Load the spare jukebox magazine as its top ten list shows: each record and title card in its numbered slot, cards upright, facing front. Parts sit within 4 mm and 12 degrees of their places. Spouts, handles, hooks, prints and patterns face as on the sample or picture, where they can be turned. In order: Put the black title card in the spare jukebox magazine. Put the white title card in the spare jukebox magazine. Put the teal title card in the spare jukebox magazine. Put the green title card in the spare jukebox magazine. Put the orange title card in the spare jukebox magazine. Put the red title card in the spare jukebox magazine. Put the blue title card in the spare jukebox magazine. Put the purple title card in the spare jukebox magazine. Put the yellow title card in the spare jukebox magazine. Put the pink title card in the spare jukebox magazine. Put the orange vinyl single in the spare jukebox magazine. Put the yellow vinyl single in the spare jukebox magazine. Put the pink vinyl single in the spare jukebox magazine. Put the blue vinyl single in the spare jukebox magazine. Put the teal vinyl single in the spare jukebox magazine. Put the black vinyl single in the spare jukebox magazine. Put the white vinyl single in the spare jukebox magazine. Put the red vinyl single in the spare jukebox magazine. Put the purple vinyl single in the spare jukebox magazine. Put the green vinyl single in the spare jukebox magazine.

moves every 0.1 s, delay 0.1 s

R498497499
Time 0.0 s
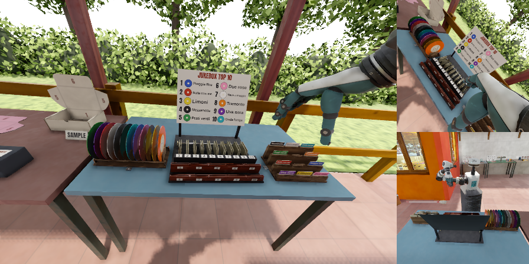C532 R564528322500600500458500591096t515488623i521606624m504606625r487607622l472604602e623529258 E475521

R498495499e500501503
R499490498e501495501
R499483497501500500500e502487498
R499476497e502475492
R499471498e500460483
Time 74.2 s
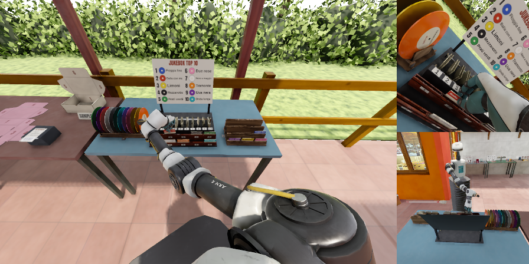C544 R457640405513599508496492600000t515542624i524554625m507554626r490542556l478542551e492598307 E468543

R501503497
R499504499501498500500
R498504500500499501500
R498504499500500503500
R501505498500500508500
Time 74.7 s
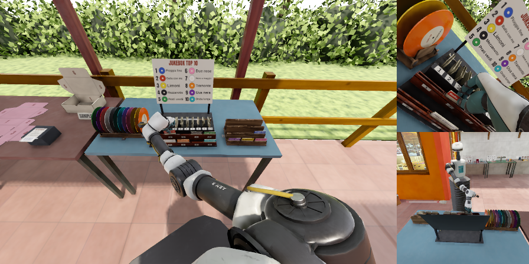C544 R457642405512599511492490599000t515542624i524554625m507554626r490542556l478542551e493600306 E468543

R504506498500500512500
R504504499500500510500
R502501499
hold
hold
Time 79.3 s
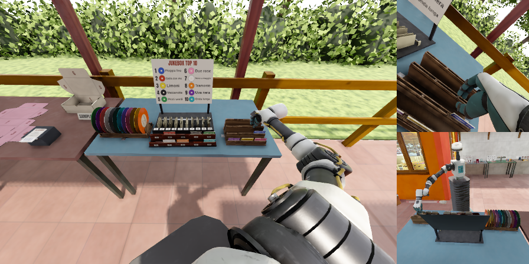C544 R593636416499600508494492600013t515533624i524561625m507561625r490540566l478539560e595583307 E468543

R499498498
hold
B500500499
B500501491
B500502479
B500502473
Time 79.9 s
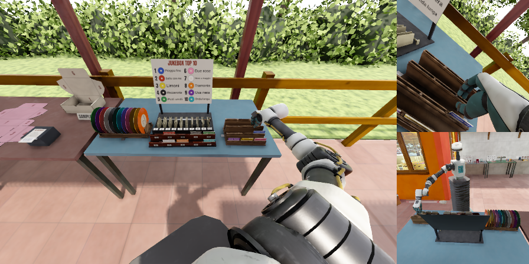C544 R593636416500600508494492600013t515533624i524561625m507561625r490540566l478539560e596583307 E468543

R499497497500500500500 B500501480
hold
hold
R499499500
hold
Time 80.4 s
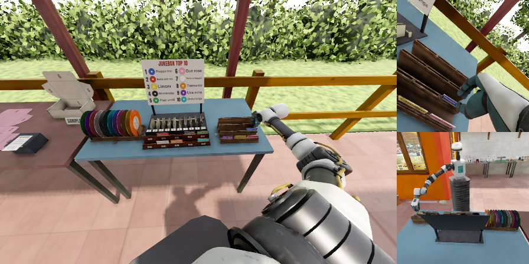C544 R593636416500600508494492600013t515533624i524561625m507561625r490540566l478539560e595583307 E468543

hold
hold
R499504498
R498510498
R498516499
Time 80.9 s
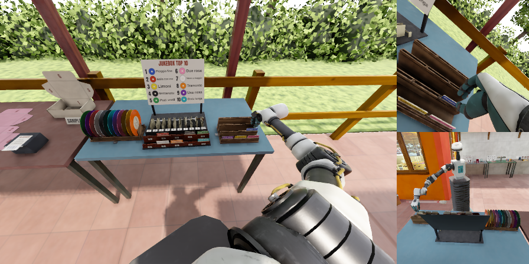C544 R593636416500600508494492600013t515533624i524561625m507561625r490540566l478539560e595583307 E468543

R499515499
R499514498
R499510498t500505500i500496500m500495500
R499505498
R499502499t500505500i500495500m500495500
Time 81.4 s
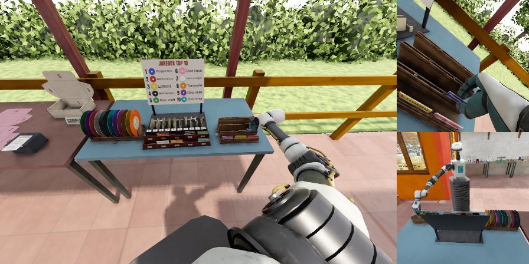C544 R593644416500600508494492600011t515534624i524560625m507559625r490540566l478539560e591589307 E468543

Rt500504500i500495500m500495500
Rt500504500i500495500m500495500
Rt500504500i500495500
Rt500503499i500499500m499498499
Rt501508497i499498499m499497498r500500498l501500498
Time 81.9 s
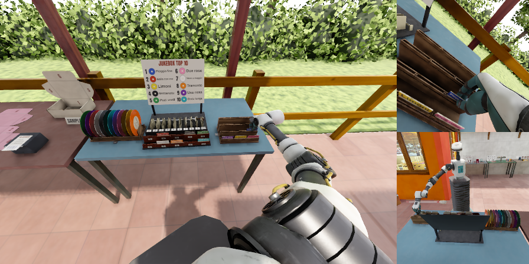C544 R593645416500600508494492600000t515539625i524553626m507553626r490540566l478539560e590589308 E468543

R499494498t501512495i498496497m499495496r500500497
R499488498r500500497l501500497
R497476498t501511496i499494498m500493497r500500497
R494465498r500500497l501500497
R480464497r500500497
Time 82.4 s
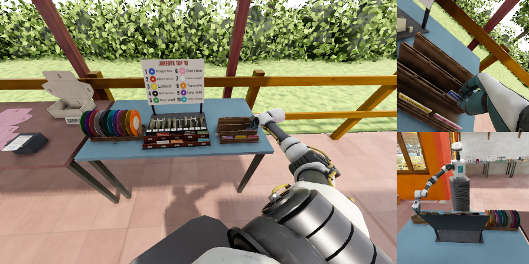C544 R593642416500600508494492600000t515541624i523553625m506553625r490540562l479539557e592587307 E468543

R460478495500501499500
R444492494m499494497r500501497l500500498
R438497495500501498500
R439497495500501498500
R438498495r500501498l500501498
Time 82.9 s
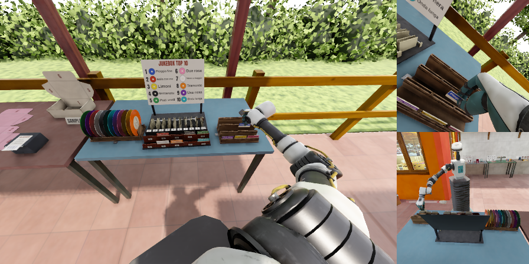C544 R574633414501600508495492600000t515540624i524553625m507552625r490541558l479539553e591590307 E468543

R439498495500501499500
R438498495500501498500
R438498495500501498500r499501499l500501499
R439498495500501498500
R439498495500501498500
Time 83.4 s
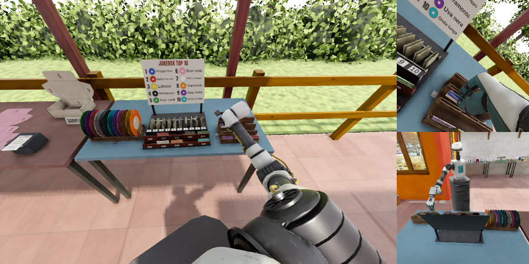C544 R545632412504600508497492600000t515540624i524553625m507552625r490542556l478541551e567607310 E468543

R439498494500501498500
R439498494500501498500
R440498495
R440498495500501498500
R440498495500502498500
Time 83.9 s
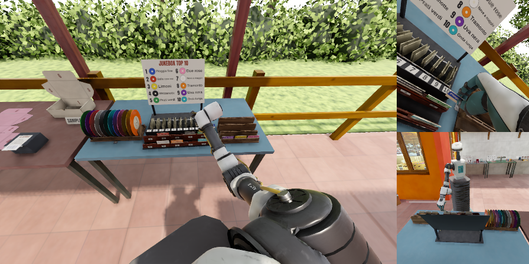C544 R517632410507599508498492600000t515540624i524553625m507552625r490542556l478541551e537613310 E468543

R440497494
R439498494501501499500
R439498494501501499500
R439498495501501498500
R440497495500501498500
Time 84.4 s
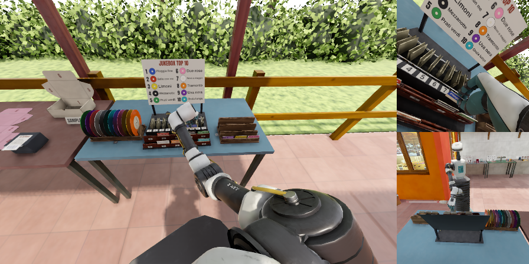C544 R488632408510599508501492600000t515540624i524553625m507552625r490542556l478541551e511609309 E468543

R442498495500501499500
R450498495500501499500
R464498496
R479497497
R492498498501500500500
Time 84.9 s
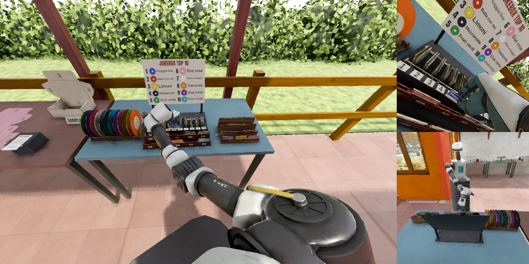C544 R463632406513599507502492600000t515540624i524553625m507552625r490542556l478541551e494598309 E468543

hold
hold
hold
R499498498 B501501501
B505507511
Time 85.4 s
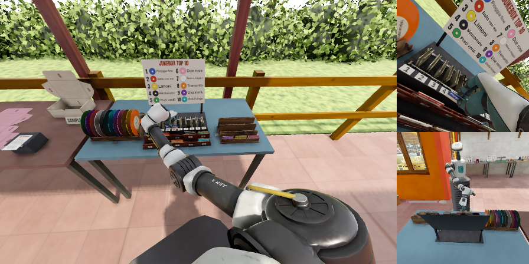C544 R461632406513599508502492600000t515540624i524553625m507552625r490542556l478541551e493597308 E468543

B511517527
B516526541
B518528544
B515521534
B507510516
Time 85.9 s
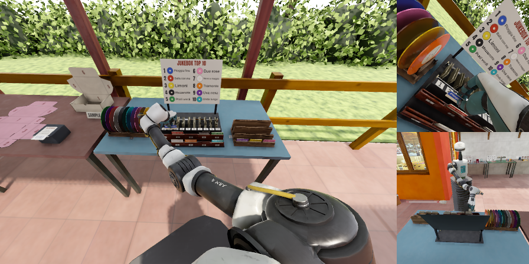C544 R459632406513599508502492600000t515540624i524553625m507552625r490542556l478541551e492597308 E468543

hold
hold
hold
R497500500
hold
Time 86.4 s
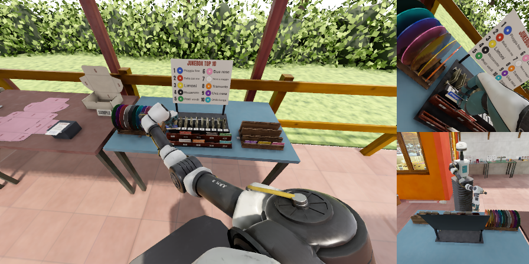C544 R461631406513599508502491600000t515540624i524553625m507552625r490542556l478541551e492598308 E468543

hold
hold
hold
hold
hold
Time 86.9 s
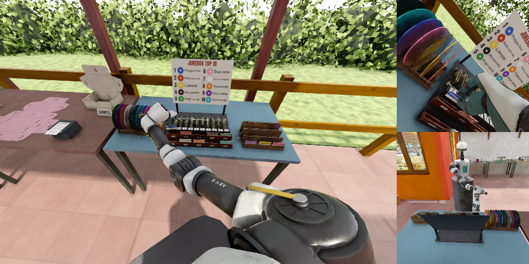C544 R461632406513599508502492600000t515540624i524553625m507552625r490542556l478541551e493597308 E469543

R500507499501499500500
R501516499503498499500
R502521498
R502517498
R500509499
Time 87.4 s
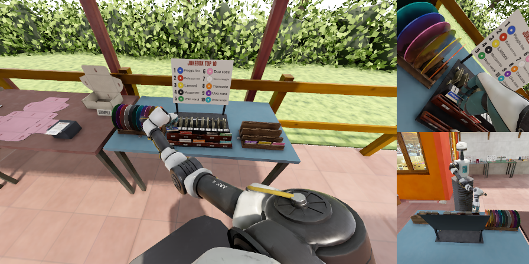C544 R461637406514598510500489599000t515540624i524553625m507552625r490542556l478541551e494599307 E468543

R500503499
hold
hold
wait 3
R499499499500501499500
R499501499499501497500
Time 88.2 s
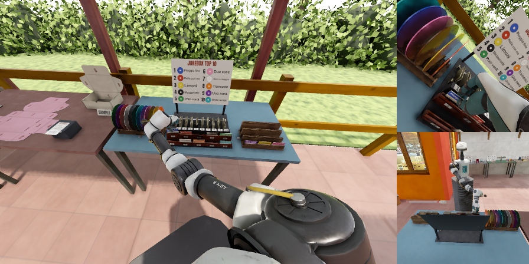C544 R461640406514598511500489599000t515540624i524553625m507552625r490542556l478541551e495600307 E468543

R498503500
R498504500500501499500
R498504500500501501500
R498503499500500503500
R501505499501500508500
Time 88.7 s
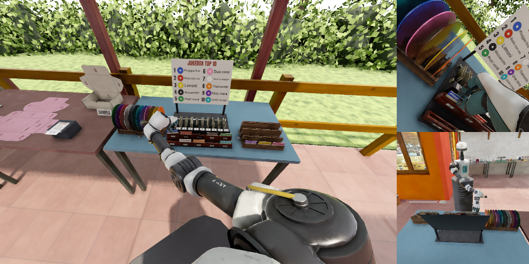C544 R461642407516598509502490600000t515540624i524553625m507552625r490542556l478541551e494598308 E468543

R504507498501500512500
R505505498501500510500
hold
hold
hold
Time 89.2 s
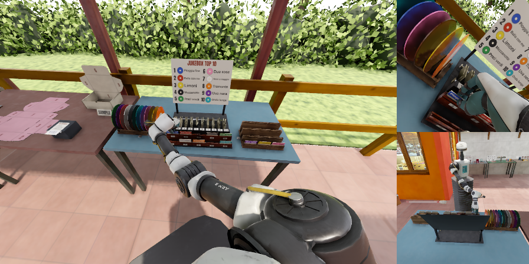C544 R461645407503599511503489599000t515540624i524553625m507552625r490542556l478541551e497603306 E468543

hold
Rt500505499i499497499m500497499
R500499499t500499500i500499500m500499500
Rt500498500i500502500m500502500
Rt500496500i500505500m500504500
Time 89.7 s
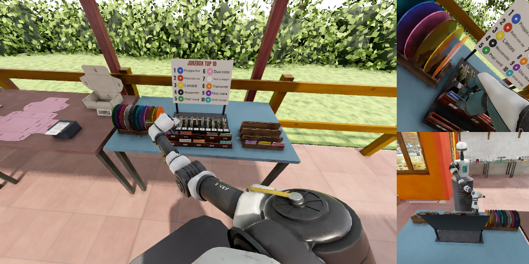C544 R461645407503599511503489599000t515538625i524553626m507553626r490542556l478541551e497603307 E468543

Rt500494500i501508500m500509500r500499502l500499501
Rt500495500i500507500m500507500r500498506l501497503
R500498498t500498500i500503500r500499505l501498505
hold
R500494498m499500500r500500502
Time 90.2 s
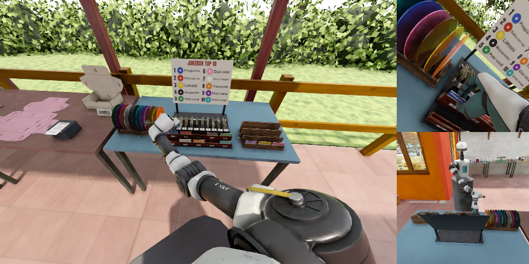C544 R461645407503599510503489599013t515533624i524561625m507561626r490541561l479539555e497603306 E468543

R499485499r500500502l500500502
R505478499r500500502
R515476499500499500500r500500502l500500502
R532483498r500500502
R548490498499498500500r500500502l501500502
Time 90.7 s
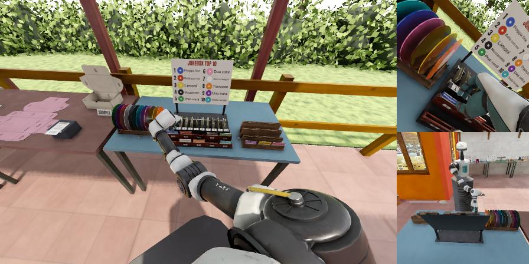C544 R465638407503599510502490599013t515533624i524560625m506561626r490541564l478539558e498603306 E468543

R559496498499498500500
R563498498499497500500
R561499498499497501500
R561499498500497501500
R561498498500497501500
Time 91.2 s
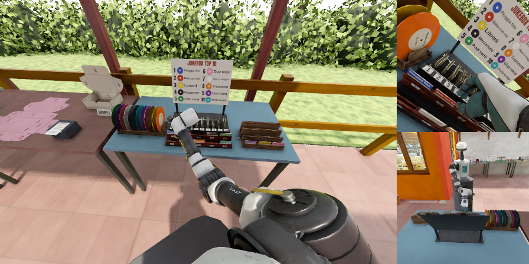C544 R492637406502600509498491600013t515533624i524560625m506561626r490541566l479539559e517614305 E468543

R562498498499497500500
R562498498499497500500
R562498498
R562498498500498501500
R561498499500497501500
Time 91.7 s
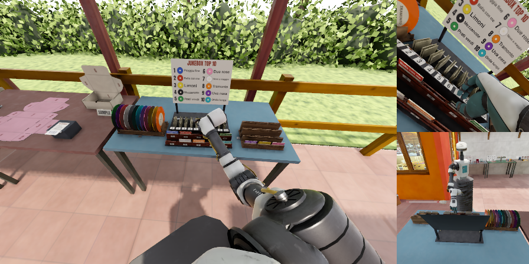C544 R522637406501600509494491599013t515533624i524560625m506561626r490541566l479539559e546616306 E468543

R561498498499497501500
R560498498499497500500
R552498498
R538498499500498500500
R522498499
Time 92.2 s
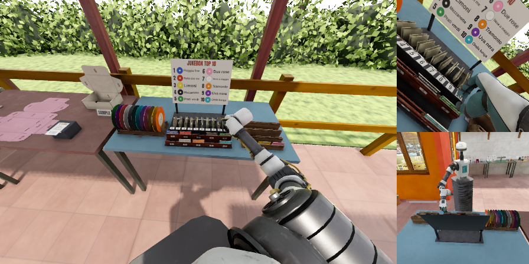C544 R549637406500600508489492599013t515533624i524560625m506561626r490541566l479539559e579605303 E468543

hold
hold
R499498499
hold
B500500499
B500500489
